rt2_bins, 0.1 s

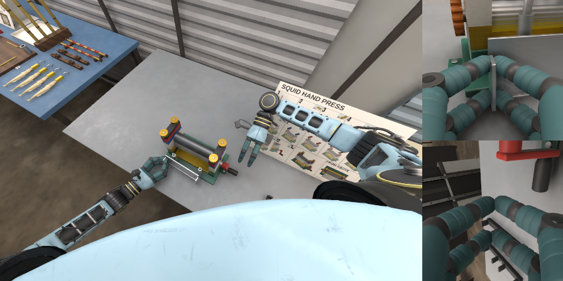R 296 -180 117, -65 52 -55, 42 -36 -83, 0, tips 18 -5 130, 19 9 131, -19 6 130, -19 -7 130. L 389 128 33, 59 -79 -14, -80 -60 0, 0, tips 19 6 130, 19 -7 130, -19 -6 130, -19 7 130. Base. Camera 116 -14 672, 46 -10 -88, -21 -98 0

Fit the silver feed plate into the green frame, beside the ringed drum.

0 128 128 128 128 128 128 255 128 128 128 128 128 128 128 128 128 128 128 128 127 129 130 128 128 128 255 128 128 128 128 128 128 128 128 128 128 128 128 128 128 128
